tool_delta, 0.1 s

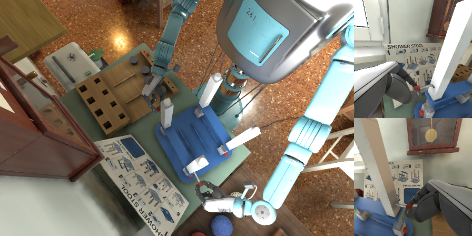R -23 775 302, 34 71 -62, -88 0 -48, 4, tips 16 33 124, 16 59 125, 6 45 63. L 146 776 -2, -37 69 63, 86 0 50, 4, tips 16 -34 124, 16 -60 125, 7 -45 62. Base. Camera 1732, 7 95 32, 100 -7 0

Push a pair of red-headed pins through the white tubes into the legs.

R500500500500500500496t502518494i503482492m500500500 L497504503500500500496t502482494i503518493m500500500 B500500500
